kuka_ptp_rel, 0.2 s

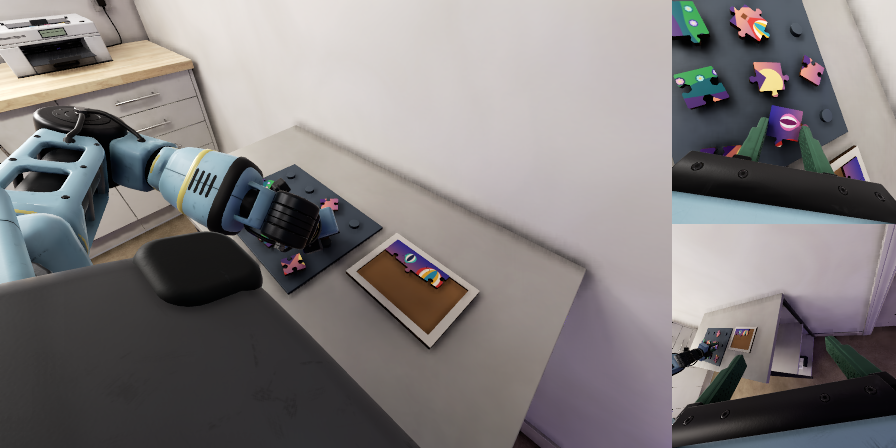R joints 42 65 43 131 106 -100 -148, 360 -377 356, 62 46 -63, 31 -89 -34, 110. L joints 106 74 -103 135 -147 83 129, 443 380 51, 52 33 -79, 77 -57 27, 43. Torso joints 413. Base. Head 44 45. Camera 169 57 502, 51 49 -71, 70 -72 0

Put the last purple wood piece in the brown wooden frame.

R: PTP_REL {A1 -0.01, A2 0.01, A3 -0.06, A4 -0.03, A5 -0.04, A6 0.04, A7 -0.03}
L: PTP_REL {A1 0.98, A2 0.25, A3 0.63, A4 0.48, A5 1.06, A6 -2.05, A7 -5.39}
L: GRIP(35.3)
